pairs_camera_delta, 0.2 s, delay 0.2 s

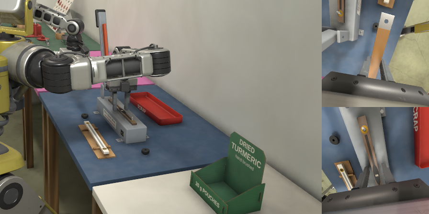R -157 1 1601, -8 93 35, 90 -8 42, 36. L -353 -119 1686, -8 94 34, -90 8 -42, 26. Base. Camera 640, 8 -94 -35

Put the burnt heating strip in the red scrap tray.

R: position x=+0 y=+0 z=+0 rotation rx=+0.0 ry=-0.1 rz=+0.0 grip=-24 | L: position x=+0 y=+0 z=+0 grip=-5 | base forward=+0 left=+0 turn_left=+0.0
